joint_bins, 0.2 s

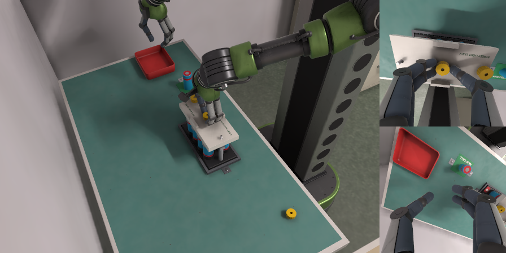R joints 1 -20 103 -36 -62 -115, 363 -285 904, 0 0 -100, -58 82 0, 35, tips 0 -26 145, 12 26 146, -12 26 146. L joints -25 -10 82 41 -60 100, 344 33 832, 0 2 -100, 3 -100 -2, 24, tips 0 22 145, 12 -20 146, -12 -19 146. Torso joints 829. Base. Camera 635 618 1557, -24 -60 -76, -90 43 -6

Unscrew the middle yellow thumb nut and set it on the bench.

128 128 128 128 128 128 72 128 128 128 128 128 128 128 128 128 127 144 112 115 74 60 51 128 128 128 128 128 128 128 127 128 128 128 128 128
